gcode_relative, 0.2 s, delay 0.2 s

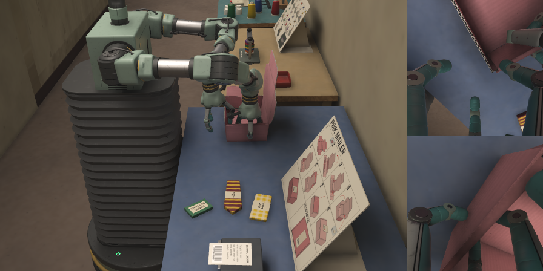R 498 -60 26, 0 0 -100, -6 100 0, 7, tips 0 -20 133, 6 3 133, -7 3 133. L 370 -67 84, 13 0 -99, 99 3 13, 82, tips 0 50 145, 42 -25 147, -42 -24 146. Base. Camera 433 -1546 980, -7 84 -54, 100 6 -4

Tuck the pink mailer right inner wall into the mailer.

T1 G91 G1 X0.0 Y0.0 Z0.0 A0.0 B0.0 C0.0 S0.0
T2 G91 G1 X0.0 Y0.0 Z0.0 A0.0 B0.0 C0.0 S80.9
T2 M100 (thumb) 0.0 -0.9 1.3
